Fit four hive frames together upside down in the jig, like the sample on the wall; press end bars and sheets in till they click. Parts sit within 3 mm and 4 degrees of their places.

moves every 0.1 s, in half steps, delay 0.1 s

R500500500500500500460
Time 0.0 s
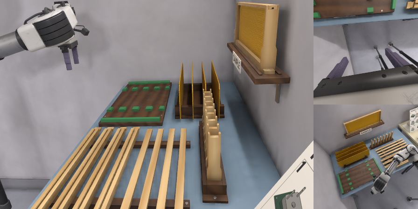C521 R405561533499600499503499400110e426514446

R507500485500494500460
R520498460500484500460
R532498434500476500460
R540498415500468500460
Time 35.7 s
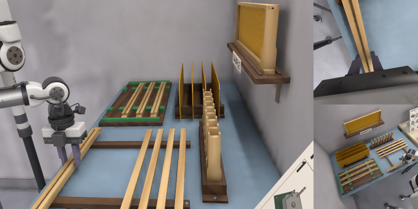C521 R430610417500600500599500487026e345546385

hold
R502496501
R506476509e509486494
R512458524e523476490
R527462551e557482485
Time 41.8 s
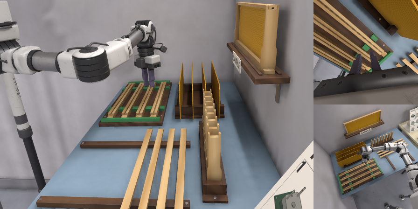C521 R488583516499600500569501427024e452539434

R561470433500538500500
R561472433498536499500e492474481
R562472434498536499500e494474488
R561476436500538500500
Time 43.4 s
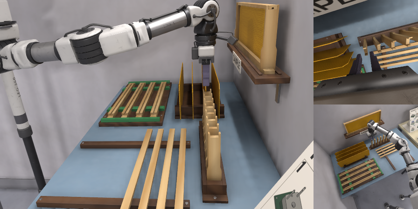C521 R537569463499600501487500401024e453527437

hold
R500524500
R503552500502498501500
R503578500
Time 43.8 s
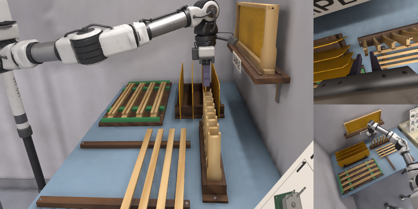C521 R538571464499600500487500401024e453528437

R500590500e496542489
R498580499
R498558499
R502534501
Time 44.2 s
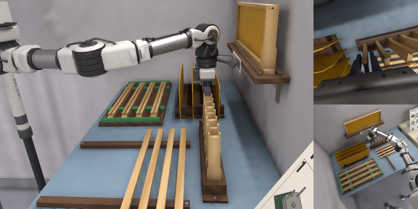C521 R538589464498600501488501401024e453537435

R502518501
R500508500
R500504500
R500502500
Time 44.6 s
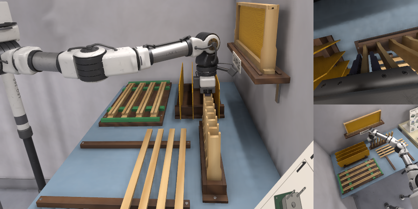C521 R538594464499600501488501401024e452540435

R500500500500500500476
R500500500
hold
hold
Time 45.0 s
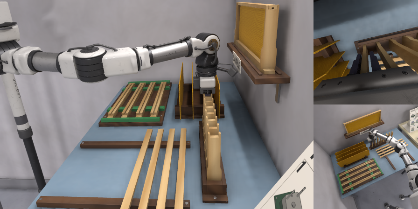C521 R538594464499600501488501401019e452540435

hold
hold
R500496500
R500474500
R500450500
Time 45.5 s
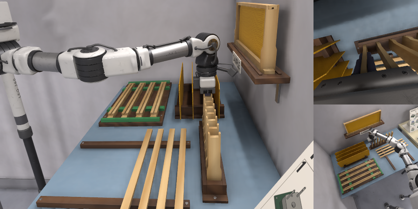C521 R538594464499600501488501401009e452540435

R497430500
R492424504
R463436512e484470468
R432458523e467484437
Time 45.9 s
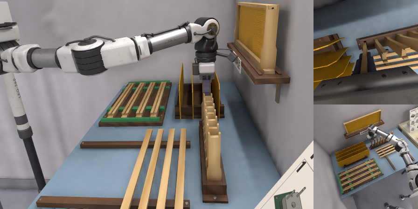C521 R537580464499600501488501401009e452534435

R412480533500500500500e462504431
R406496541e466514442
R405506548e471518453
R409502554
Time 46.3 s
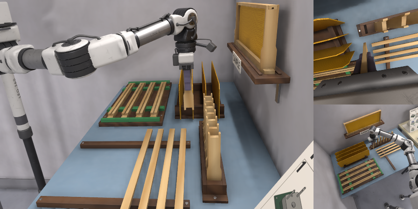C521 R520574470500600500488500401009e445533422

R411504558
R414504563
R422504569
R429506569
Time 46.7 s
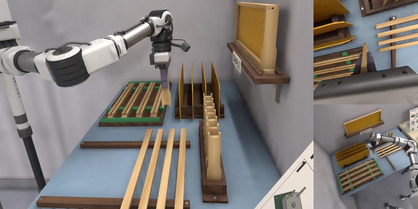C521 R501575482500600500488500401009e442537417

R449516557
R469524537
R485518519
R495506506500500500500
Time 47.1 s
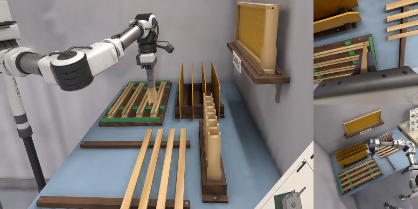C521 R489578494499600500488500401009e443540419

hold
hold
R504520498e494452488
R505538496e492460487
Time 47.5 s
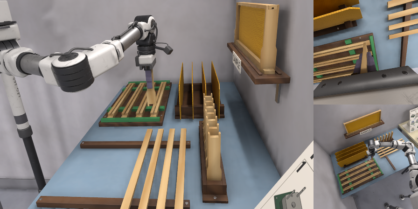C521 R489579495499600500488500401009e443540419

R504540495
R502536501
R499524504
R500514507
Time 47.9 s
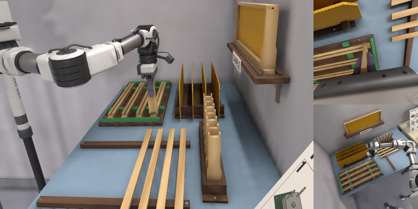C521 R489587495499600500488500401009e442537418

R502510504
R502512501
R498516499
R500522497
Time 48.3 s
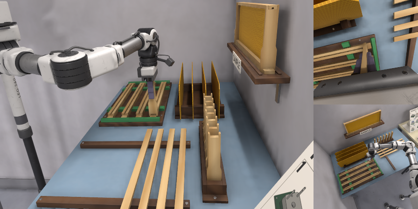C521 R489590495499600500488500401009e443539418

R501524498
R501528498
R501530498
hold
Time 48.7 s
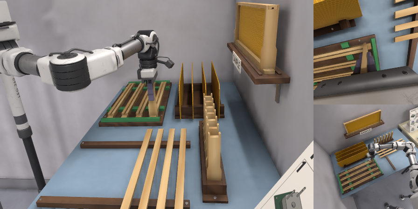C521 R489591495499600500488500401009e443541418

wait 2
R501516498
R501504498499500502516e500496500
R501502498e500494500
R500502497500500500500e500496500
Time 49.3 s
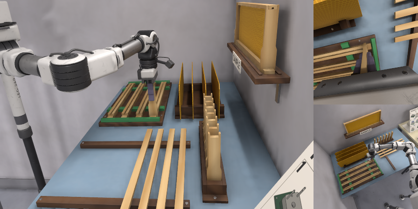C521 R489591495499600500488500401009e443540418

hold
R500500500
hold
R500494500
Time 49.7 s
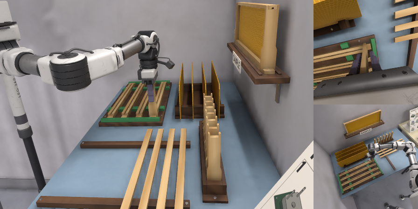C521 R489591495499600500488500401025e442540418

R500474500
R500452500
R500432500
R501422498
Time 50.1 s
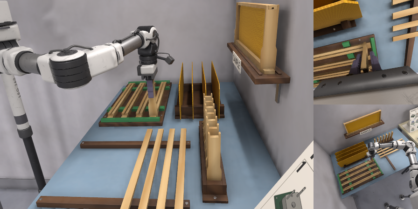C521 R489586495499600500488500401025e443537418

R505420496e500444503
R515424487e494422501
R541448463e489442494
R563478440e494480495
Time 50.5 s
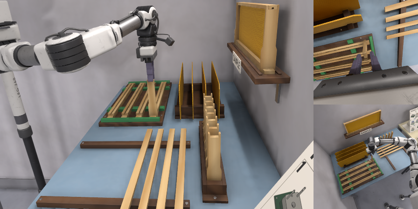C521 R491569494499600500488500401025e443525419

R576496430e496502495
R577502428e502502501
R577502428e504502505
R577502428e507502510
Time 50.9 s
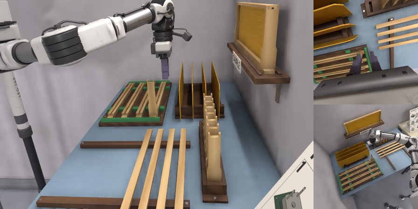C521 R506566480498600501488500401025e442523418

R577502428e513498520
R577502428e518500526
R576502430e522500534
R572504435e526500542
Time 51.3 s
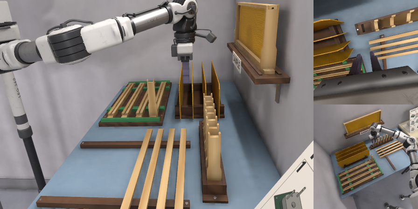C521 R523566464498600501488501401025e445523422

R556514450e522506537
R535520467e516506525
R518516483
hold
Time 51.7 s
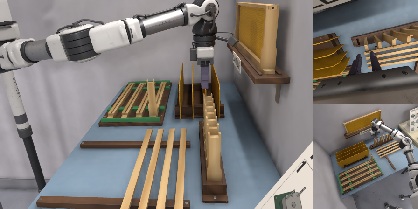C521 R535569453498600502488501401025e449524430

hold
hold
R503524500498502499500
R506552499
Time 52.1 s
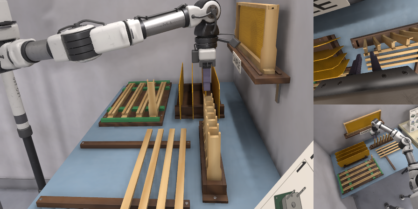C521 R536569453499600501488501401025e450524430

R503578500
R500590500e497544490
R500580500e499538494
R500558500e500524497
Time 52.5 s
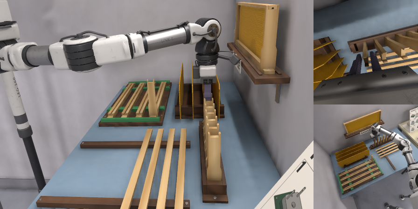C521 R537585453499600500487500401025e450532429

R500534500
R500518500
R500508500
R500504500
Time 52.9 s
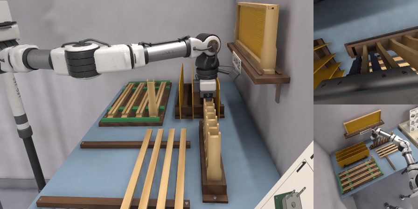C521 R537593453499600501487500401025e449536429

hold
R501500498500500500475
hold
R500500500
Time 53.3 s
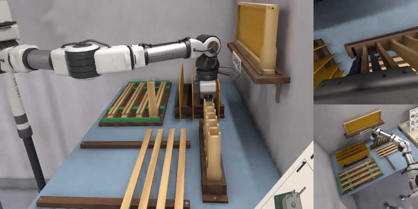C521 R537594452499600501487500401025e449536429

hold
hold
hold
R500488500
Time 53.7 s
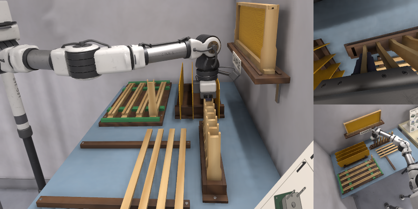C521 R537594453499600501487500401009e449536429

R500462500
R500438500
R497426500
R480432507
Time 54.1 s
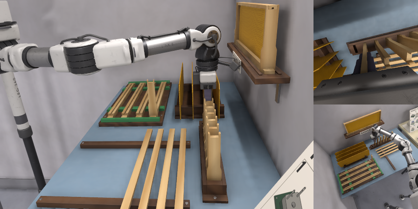C521 R537585452499600500487500401009e449533429

R450446520e470472454
R423466529502500501500e460484437
R409488534e452496434
R405500538e456504442
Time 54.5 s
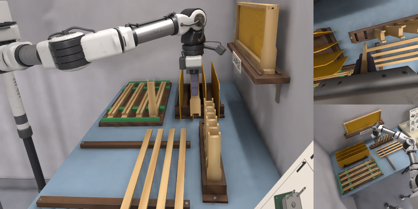C521 R524574457500600500487500401009e444527420

R403504542e460508450
R403502544e463502459
R406504547
R408504551
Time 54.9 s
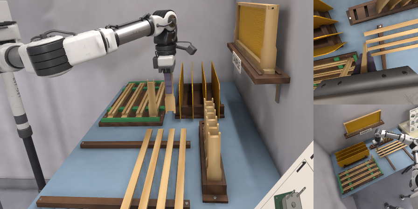C521 R503575466500600500487500401009e435527409

R410500555
R414502560e492498491
R421502568e502492501
R432504576
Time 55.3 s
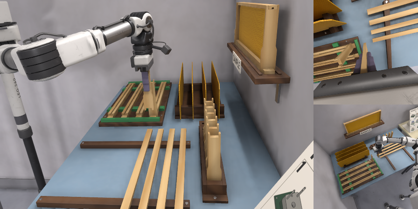C521 R484574477500600500487500401009e431528405

R446506584
R465510576500498500500
R482520557
R495520534
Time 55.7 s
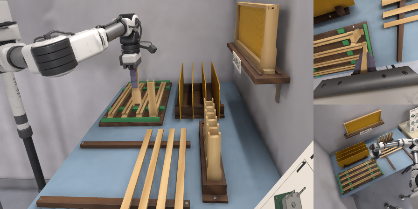C521 R474576494500600499488499401009e437528411

R499510514
hold
hold
hold
R502520497e498500499
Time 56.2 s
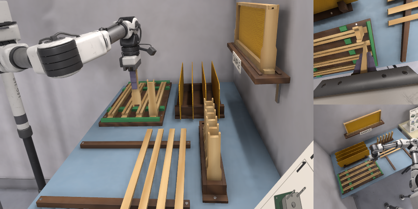C521 R474579497500600500488500401009e439529413

R505538496e498514496
R505540496e498518496
R503534500
R500524503
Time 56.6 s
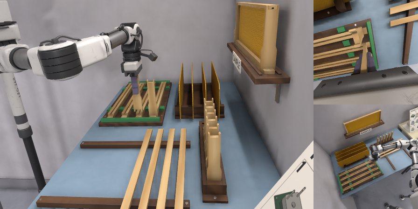C521 R474585496499600500488500401009e439531413

R500514507
R499510504
R500512500
R501516498
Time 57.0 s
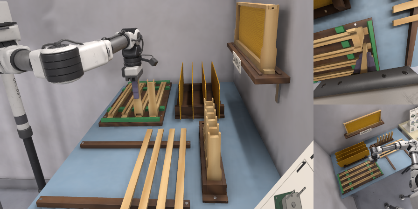C521 R474589497499600500488499401009e439534414

R500520497
R500524497
R500528497
R501530498
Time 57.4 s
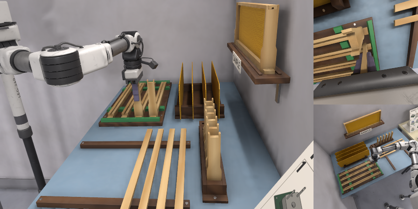C521 R474591497500600500488500401009e439535413

hold
R500530497
hold
R500526497
R500514497
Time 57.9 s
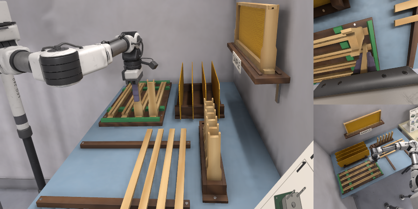C521 R474591497500600500488500401009e439536413

R500504497499500502516
R500502497
R498500499
hold
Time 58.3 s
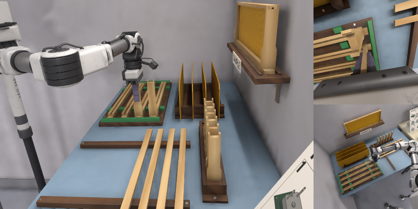C521 R475592496500600500488500401018e439536413

R500500500
hold
R500496500
R500472500
R500446500e502468504
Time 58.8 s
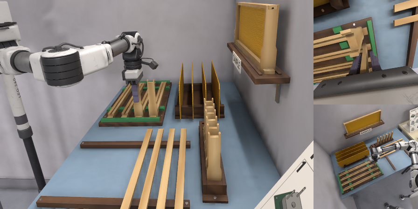C521 R474591496499600499488499401025e439535413

R502428501e502460504
R503420500e499456502
R510418490e498460503
R525422477e492462497
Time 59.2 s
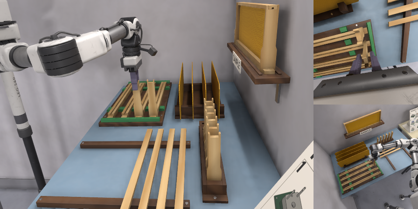C521 R475577496500600500488500401025e439528414

R550452455
R571484433500502500500
R581500423
R582504422500500500500e495502494
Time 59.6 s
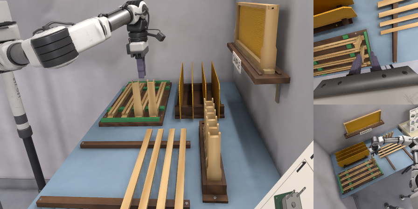C521 R485566487499600500487500401025e437523412

R581502423e498498499
R581502423e502502501
R581502423e508502509
R583502425e515500517
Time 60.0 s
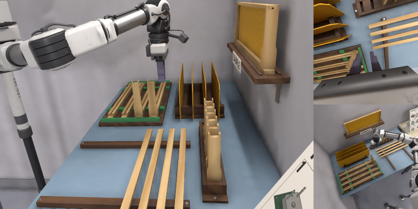C521 R503566471499600501487500401025e436524411

R583502425e520500523
R581502423e525496529
R581502423e531496539
R577504428e535496547
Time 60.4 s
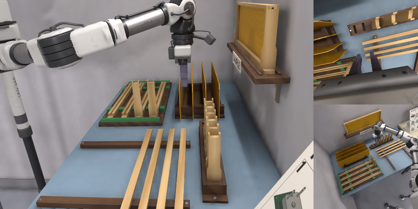C521 R521566454499600501487501401025e440524416

R560512445e527500541
R541520463
R522514481
R506506495
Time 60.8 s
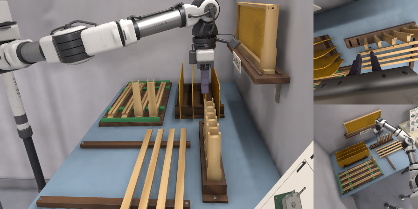C521 R534568442499600502487501401025e446524425

hold
hold
R504524501
R506552499
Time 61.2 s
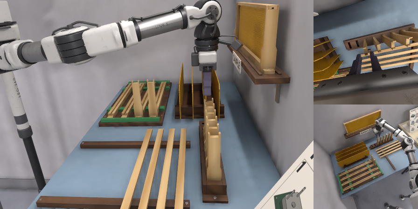C521 R535569441499600501487501401025e447524425

R504578501
R502590501
R500580500e499536494
R498558499e498522496
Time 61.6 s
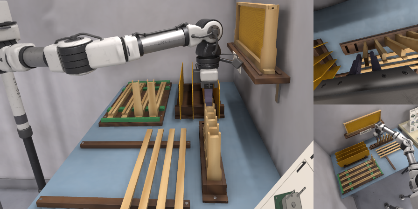C521 R535584442499600501487501401025e447533424

R500536500
R500520500
R500510500
R500504500
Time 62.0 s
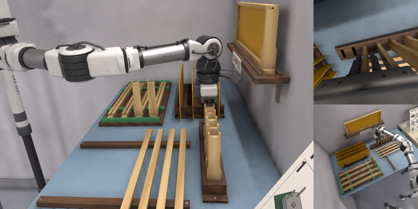C521 R535594442499600501487501401025e447537424

R500500500500500500475
R500500500
hold
hold
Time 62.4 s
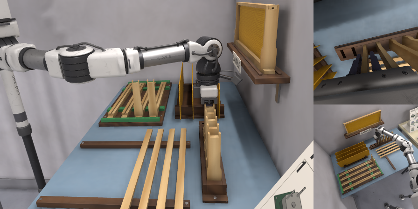C521 R535594441499600501487501401024e447537424

hold
hold
R500496500
R500472500
